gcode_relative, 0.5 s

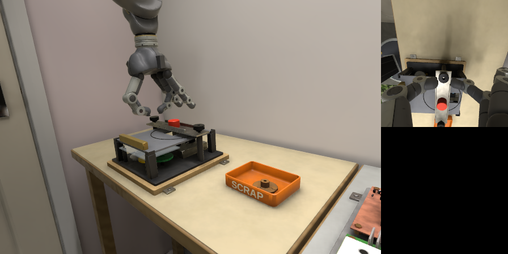R 590 63 914, 0 0 -100, 98 -22 0, 25, tips 0 -25 158, 30 119 162, 0 23 161, -30 119 162. Camera 138 -383 1028, 79 56 -25, 57 -82 -7

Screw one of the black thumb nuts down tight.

G91 G1 X0.0 Y0.0 Z16.5 A0.0 B0.0 C0.0 S25.2
M100 (index) 0.0 1.3 -0.6
M100 (ring) 0.0 2.1 -2.0
